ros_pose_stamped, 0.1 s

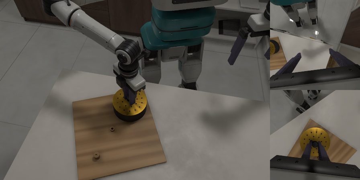R 396 -318 75, 0 0 -100, 89 46 0, 25. L 429 102 261, 0 0 -100, 0 100 0, 128. Base. Camera 880 -391 813, -57 11 -81, 19 98 0
right_pose: {position: {x: 0.3964, y: -0.3178, z: 0.0752}, orientation: {x: 0.521, y: 0.853, z: 0.000, w: 0.001}}
right_gripper: {position: 0.0249}
left_pose: {position: {x: 0.4286, y: 0.1025, z: 0.2613}, orientation: {x: 0.000, y: 1.000, z: 0.000, w: 0.000}}
left_gripper: {position: 0.1280}
base: {forward: 0.0000, left: 0.0000, turn_left: 0.000}

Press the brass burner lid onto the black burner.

right_pose: {position: {x: 0.3965, y: -0.3177, z: 0.0782}, orientation: {x: 0.522, y: 0.853, z: 0.001, w: 0.001}}
right_gripper: {position: 0.0439}
left_pose: {position: {x: 0.4282, y: 0.1026, z: 0.2612}, orientation: {x: 0.000, y: 1.000, z: 0.000, w: 0.000}}
base: {forward: -0.0002, left: -0.0001, turn_left: 0.000}
